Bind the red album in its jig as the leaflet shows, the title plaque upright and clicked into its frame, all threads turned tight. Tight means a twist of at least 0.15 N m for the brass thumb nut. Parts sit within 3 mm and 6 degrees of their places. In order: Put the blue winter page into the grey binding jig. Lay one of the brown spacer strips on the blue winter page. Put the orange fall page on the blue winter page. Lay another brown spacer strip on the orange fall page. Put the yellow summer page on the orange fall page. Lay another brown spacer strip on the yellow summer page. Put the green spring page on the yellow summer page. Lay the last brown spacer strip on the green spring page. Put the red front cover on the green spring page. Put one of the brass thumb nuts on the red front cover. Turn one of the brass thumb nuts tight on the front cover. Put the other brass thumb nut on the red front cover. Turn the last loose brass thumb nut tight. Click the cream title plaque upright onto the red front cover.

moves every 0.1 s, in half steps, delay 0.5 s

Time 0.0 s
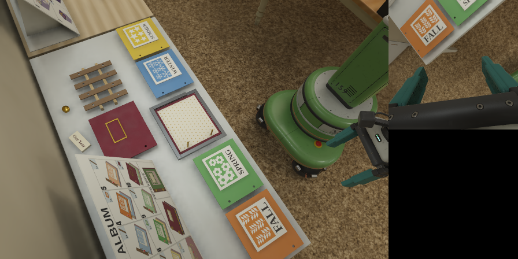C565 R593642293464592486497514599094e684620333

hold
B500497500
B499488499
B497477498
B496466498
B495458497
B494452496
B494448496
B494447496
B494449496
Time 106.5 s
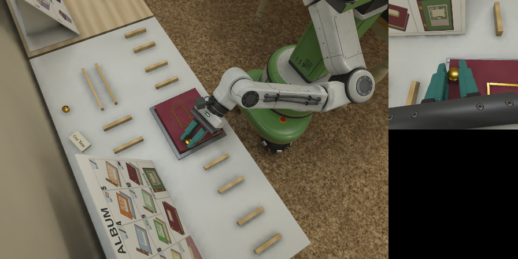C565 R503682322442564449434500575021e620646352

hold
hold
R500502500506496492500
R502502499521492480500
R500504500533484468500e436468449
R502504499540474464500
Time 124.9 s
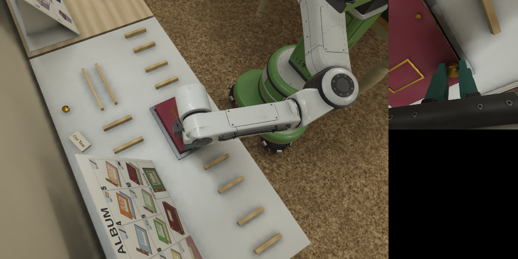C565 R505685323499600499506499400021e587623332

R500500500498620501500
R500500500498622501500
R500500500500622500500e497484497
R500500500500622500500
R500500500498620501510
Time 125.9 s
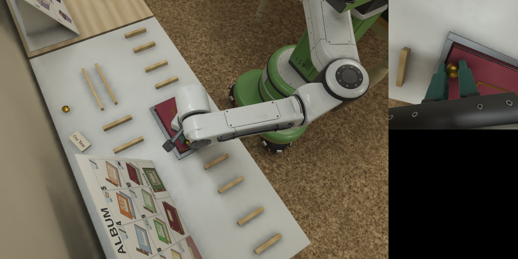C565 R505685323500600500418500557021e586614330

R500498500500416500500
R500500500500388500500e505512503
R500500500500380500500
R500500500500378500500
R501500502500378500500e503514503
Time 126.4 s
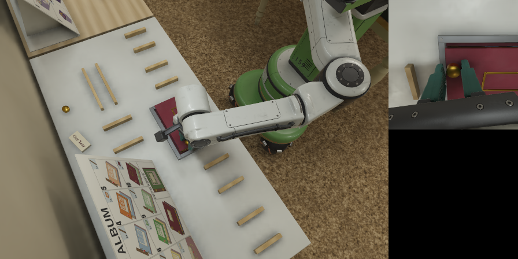C565 R505685323500600500434500575029e586613330

R501498502500378500500
R500498500500380500500e503514503
R500500500500380500500
R502498499500378500500e501516504
R500500500500378500500
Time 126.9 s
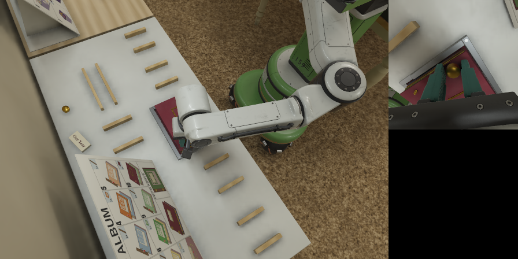C565 R505685323499600500402499481029e587617330

R500500500501378502500
R500500500501378502500e500520506
R500500500502380499500
R500500500502380499500
R501500502500378500500e498524509
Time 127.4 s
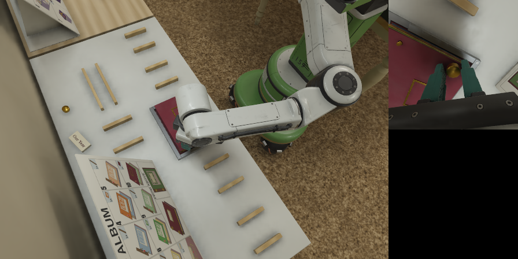C565 R505685323499600499474499403029e587621331

R500498500500378500500
R500498500500380500500
R501500502502380499500e494526510
R501500502500378500500
R500500500500378500500
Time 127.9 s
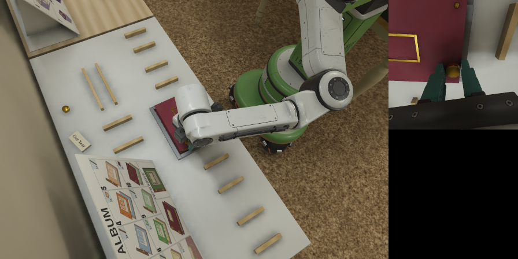C565 R505685323500600499576500435029e587627334

R500500500500380500500e494530514
R500500500500380500500
R500498500500380500500e494528514
R501500502500414500500
R500500500500462500500
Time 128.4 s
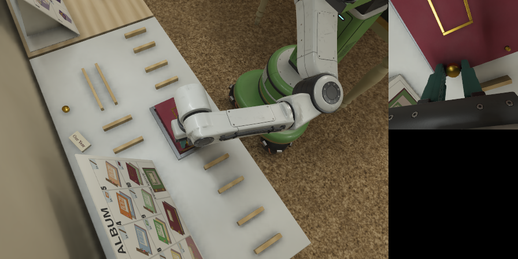C565 R505685323500600500592500540029e586634336

hold
hold
R500498500500500500471
hold
hold
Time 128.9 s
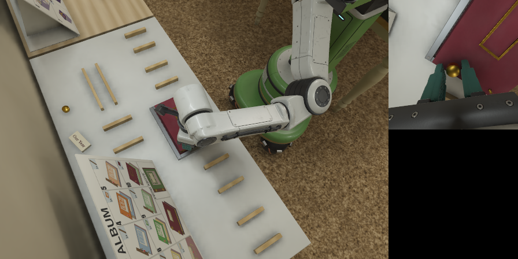C565 R505685323500600500522500597029e584642340

hold
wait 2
R500500500498502501500
R500500500498536501500
R500500500500584500500e507476488
R500500500500614500500
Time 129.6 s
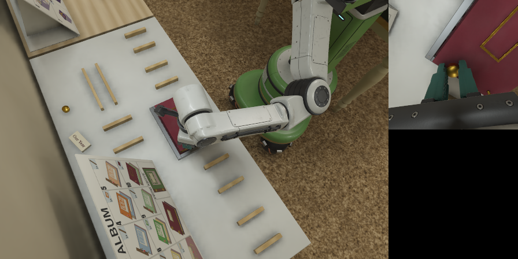C565 R505685323500600500521500598021e584642340

R500500500498620501500e510466483
R500500500498620501500
R500500500500622500500
R500500500500622500500e505468486
R500500500500622500500
R500500500498622501500
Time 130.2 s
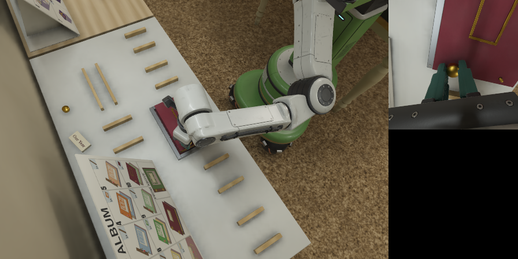C565 R505685323500600500566500575021e585638338

R500500500498620501500e504472491
R500500500498620501500
R500500500498622499500
R500500500498622499500e500474492
R500500500499622498500
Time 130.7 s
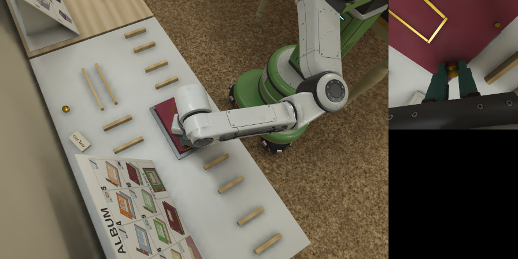C565 R505685323500600500596500473021e587630335

R502500499500620500500
R502500499498620501500e502478493
R500500500498622501500
R500500500498622501500
R500500500498622501500e501480496
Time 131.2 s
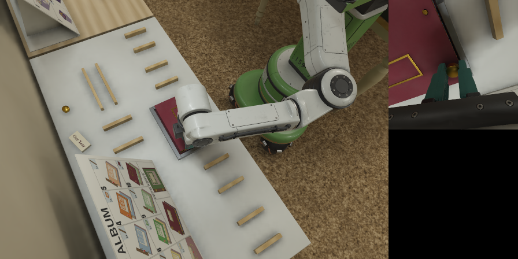C565 R505685323499600500518500402021e587624332

R500500500498622501500
R500500500498620501500
R500500500500620500500e497484497
R500500500500622500500
R500500500500620500510e497484497
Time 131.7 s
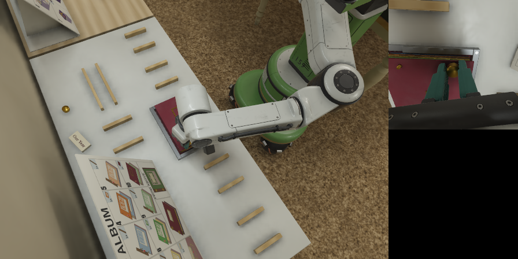C565 R505685323499600500419500441021e587619331

R500500500500586500508
R500500500498538501500
hold
R500498500500498500500
R500498500500464500500
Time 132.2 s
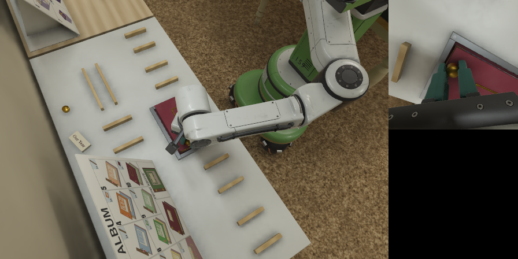C565 R505685323500600500412500547021e586614330

R500498500500416500500e502506501
R500500500502388499500
R500500500502380499500
R501500502500378500500e503514503
R501498502500378500500
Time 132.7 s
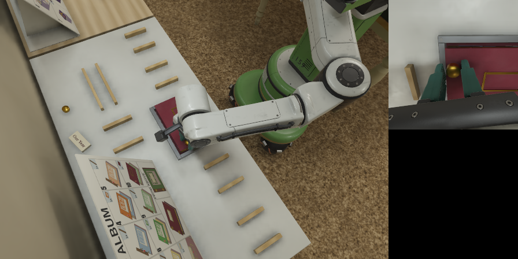C565 R505685323500600500436500577029e586613330

R500498500500378500500e503514503
R500500500500380500500
R500500500500380500500e501516504
R502500499500378500500
R502500499500378500500e504518505
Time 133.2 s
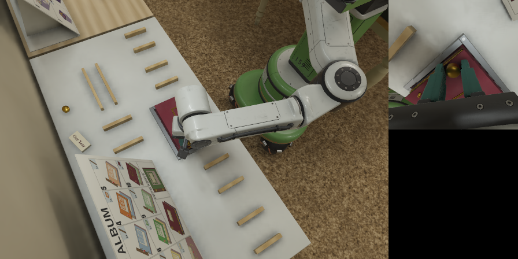C565 R505685323500600500400500492029e587616330

R500500500500378500500
R500498500500380500500e497518505
R499500502502380499500
R500498500500378500500
R500500500500378500500e498524509
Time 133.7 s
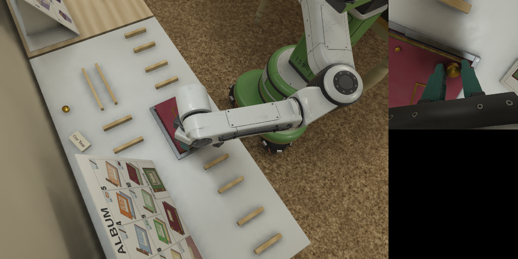C565 R505685323499600499464499407029e587621331

R500500500500380500500
R501500502500380500500e496524509
R501500502500378500500
R500498500501378502500e497528511
R500500500501380502500
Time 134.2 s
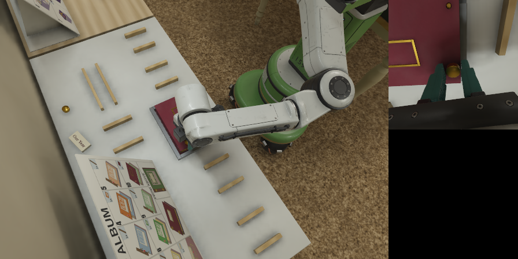C565 R505685323500600499568500427029e587627333

R500500500500380500500e493528512
R500500500500378500500
R500498500500380500471e492530515
R501500502500414500500
R501500502500462500500
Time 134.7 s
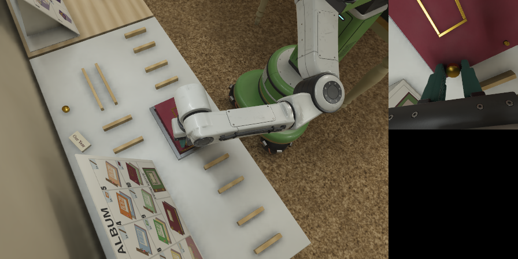C565 R505685323500600499596500529029e586634336

R500500500
R500498500500502500500
R500498500500534500500
R500498500500580500500e505476488
R500498500500608500500
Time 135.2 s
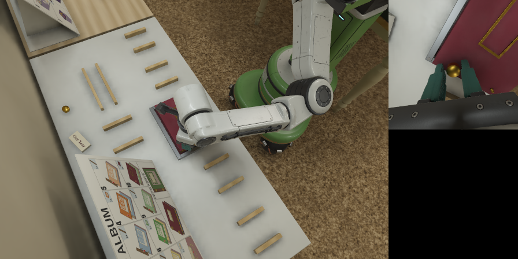C565 R505685323500600500525500597026e584642340

R500500500500616500500e508466483
R500500500500616500500
R500500500498614501500e505468486
R500498500498614501500
R500498500498616501500
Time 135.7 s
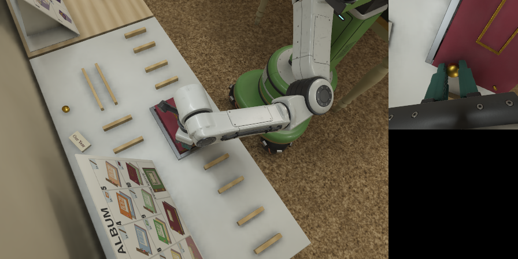C565 R505685323500600500547500588021e585640339

R500498500500616500500e503472489
R500500500500616500500
R500500500498614501500
R500498500498614501500e502474491
R502498499498616499500
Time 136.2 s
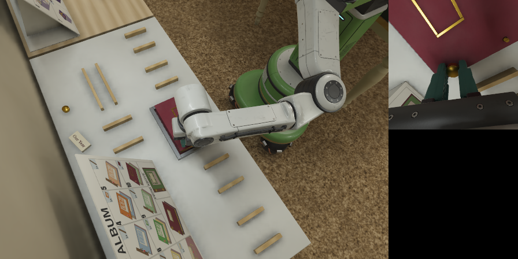C565 R505685323500600499600500502021e586632335

R502500499498616499500
R500500500498616499500e502476493
R500498500498616501500
R500500500498616501500
R500500500498616501500e498480494
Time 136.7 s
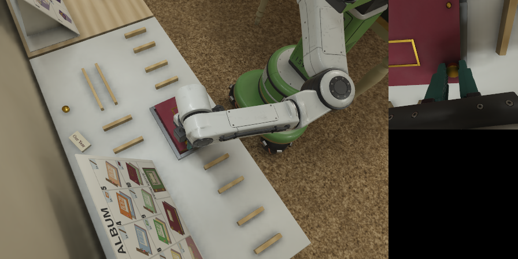C565 R505685323499600500550500414021e587625333

R500500500498616501500
R500500500498614501500
R500500500498616501500e497484497
R500500500498616501500
R500500500500616500500
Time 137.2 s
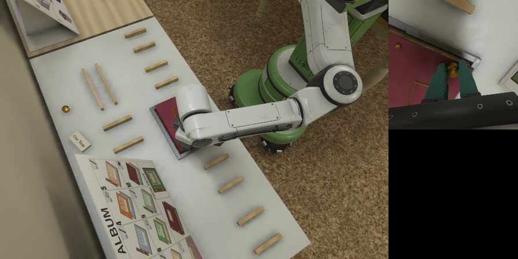C565 R505685323499600500448500414021e587620331

R500498500500616500500e497484497
R500498500500584500500
R501498502500538500500
hold
hold
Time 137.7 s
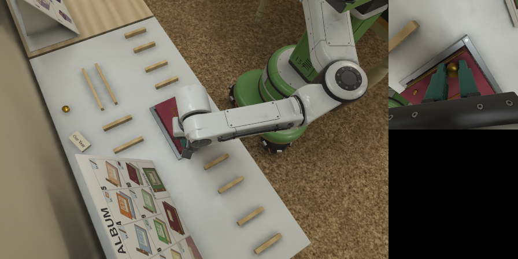C565 R505685323499600500400499503022e587615330

R500498500500530500500
R500498500500554500500
R500498500500542500500
hold
R500500500500504500500
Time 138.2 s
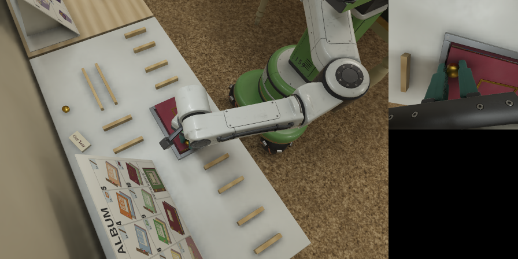C565 R505685323500600500418500557021e586613330

hold
R500500500500502500510
R500500500500502500508
hold
hold
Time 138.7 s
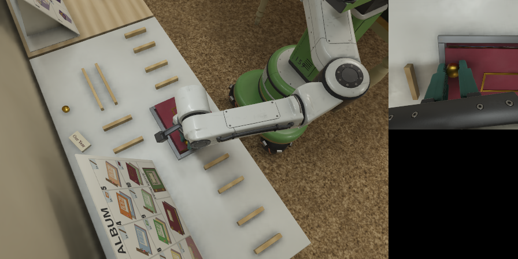C565 R505685323500600501435500576022e586613330

hold
hold
hold
hold
R490470503499500502500e499478496
R475444509495502505508
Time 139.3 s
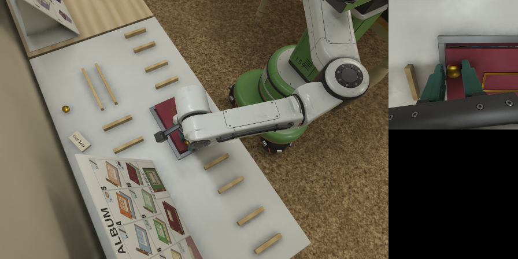C565 R505685323500600501436500577030e586613330

R441454518491506513500
R410480527489508520500
R395492533488508524500
R393490534486508525500e441504504
R393492534485510523500e435500505
R393494534485510523500e436506509
R393496532486510525500e439512513
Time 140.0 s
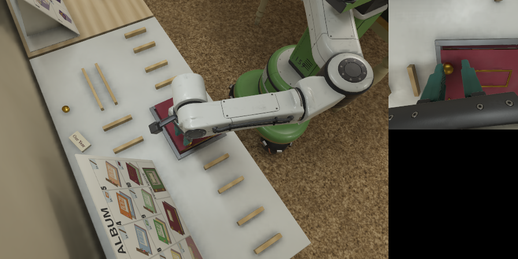C565 R498678325495600497438499578030e583609329

R393498532486510525500e438512515
R393504534486508525500e436512518
R393504534486508525500
R393506534486510525500
R395510533486510525500
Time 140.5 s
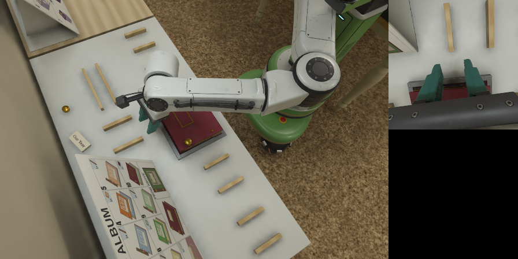C565 R470676334474596487445497584038e567611330

R395514533486508525500
R395514533486508525500
R397514533486510525500
R399512532486510525500
R407510530487508522500
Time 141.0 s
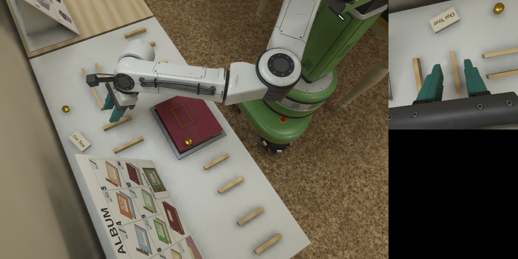C565 R441677343453585479454496589038e549614336

R421510528489506520500
R452506515493504512500
hold
hold
hold
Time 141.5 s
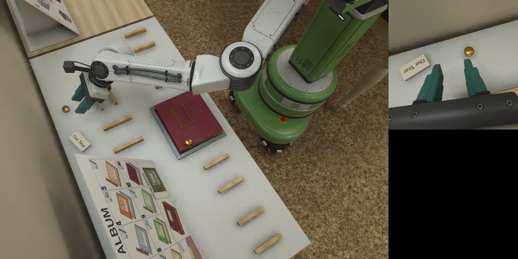C565 R413680352434570474462498593038e531621347

R488524495
R479546491498498501500
R484544494
R495524497
R499514496
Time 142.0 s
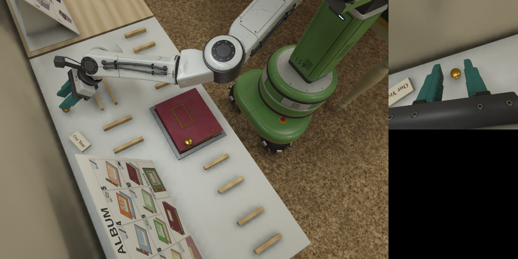C565 R402682356427563473465499594038e524623354

R500514500
R501510502
hold
hold
R500498500500500500472
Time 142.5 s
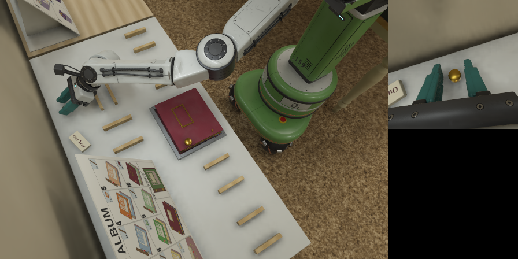C565 R399689355427562472465500594038e520627358

hold
hold
hold
hold
hold
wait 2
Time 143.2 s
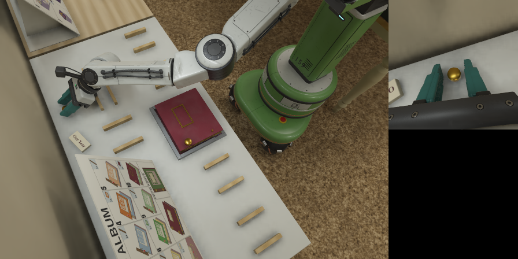C565 R399692355427562472465500594038e520628359

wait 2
R502462499
R512430497
R545428492e543464447
R581456486500498500500
R603476482500496500500
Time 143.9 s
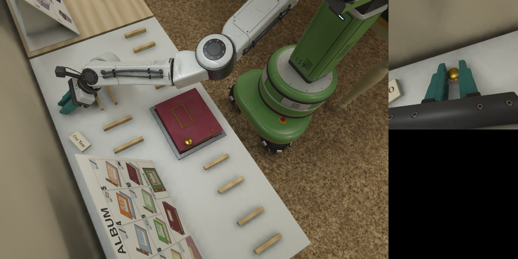C565 R399691355427562472465500594021e520628359

R611490482501496498500
R615496481502496499500
R615496481500496500500
R613498481500494500500
R613496481
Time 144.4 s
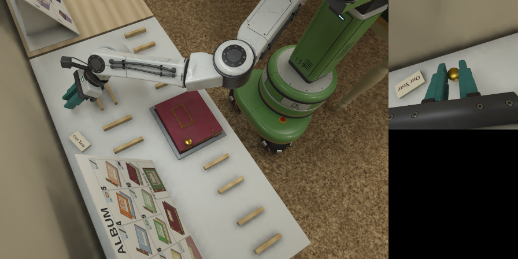C565 R411678352427562471464500593021e529622349

R615496481499496498500
R615496481499496498500
R613498481500496500500
R613496481500496500500
R613496481500496500500
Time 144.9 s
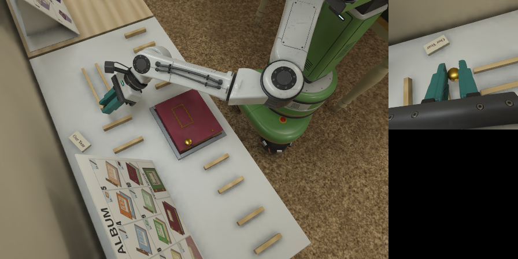C565 R441677347428562469460500592021e557624336

R613496481502496499500e617486511
R614496479502496499500e617480520
R614496479499496498500e617474526
R613496481499496498500
R613496481500496500500
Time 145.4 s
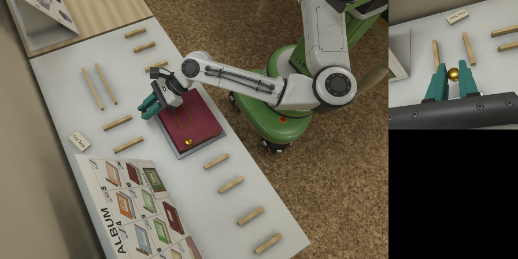C565 R471675342429562466457500590021e586622332

R613496479500496500500
R607500481500496500500
R575514488e570482545
R544528494e538508531
R518522497
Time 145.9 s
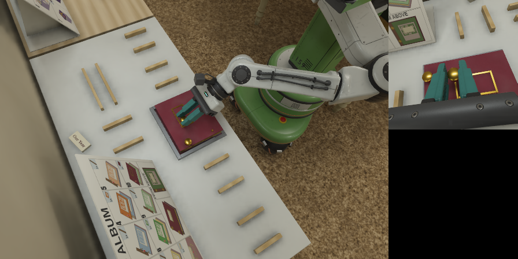C565 R502674337431562463453500588021e617616337

hold
hold
hold
hold
hold
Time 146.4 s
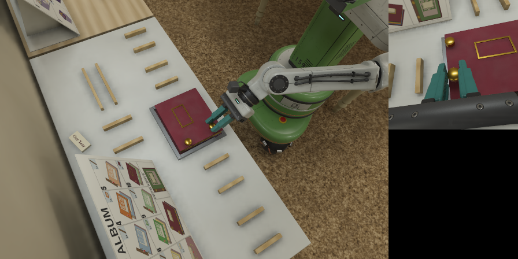C565 R522678333431562462452500587021e639610349

R498500501
hold
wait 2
R499506498500498500500
R499514498
R500516500
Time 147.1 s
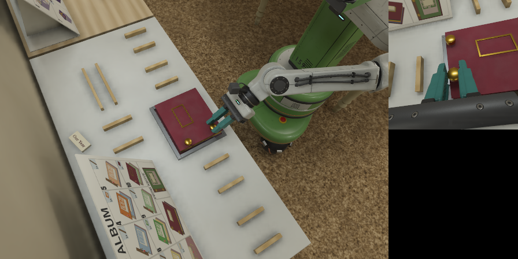C565 R522678333432562462452500587021e639610349

R500514500
R500510500
R500512500
R502512501
R502512501
hold
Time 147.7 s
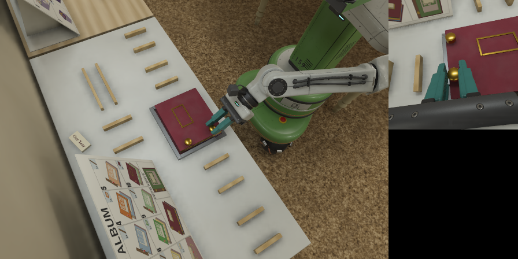C565 R522680333432562461451500587021e639612349

hold
R500502500502500499510
R500502500502500499509
hold
hold
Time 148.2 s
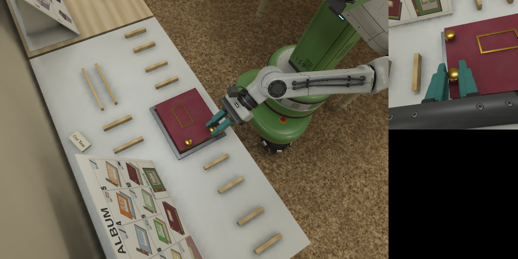C565 R522682333432562461451500587021e639614350

hold
hold
R500500500506496490500
R502502499516492475500
R502502499525484462500e421432439
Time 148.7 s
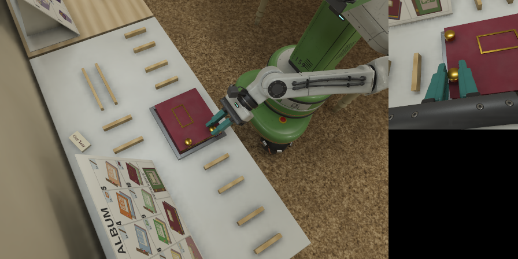C565 R522682333432562461451500587023e639613350

R501502498531474456500e419466448
R502504499535464455500e423514461
R505506503540454456500e430550472
R508506506546438463500
R508506508546420471500
